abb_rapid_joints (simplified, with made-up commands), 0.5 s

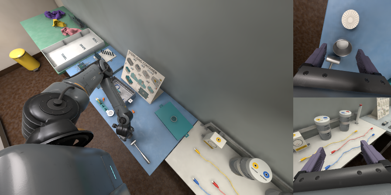R joints -54 8 -19 137 49 -7 165, 276 -325 280, 81 -48 -35, -43 -88 21, 94. L joints 47 52 -119 119 -36 -50 68, 145 226 58, 0 0 -100, 94 33 0, 78. Torso joints 674. Base. Head 57 64. Camera 194 52 927, 25 37 -89, 84 -55 0
T_ROB_R: MoveAbsJ [-54.5,7.6,-19.1,136.6,49.2,-7.1,165.3], v10, fine, tool0;
T_ROB_R: g_MoveTo 94.0;
T_ROB_L: MoveAbsJ [46.6,51.5,-119.3,118.9,-35.8,-50.5,67.7], v10, fine, tool0;
T_ROB_L: g_MoveTo 78.2;
Set_torso [674.4];
Set_base [0.0,0.0,0.0];
Set_head [56.7,63.5];

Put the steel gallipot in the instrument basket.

T_ROB_R: MoveAbsJ [-54.5,7.6,-19.1,136.6,49.2,-7.1,165.4], v10, fine, tool0;
T_ROB_L: MoveAbsJ [45.8,51.0,-119.7,116.8,-33.3,-49.6,65.5], v30, fine, tool0;
Set_head [56.6,63.5];
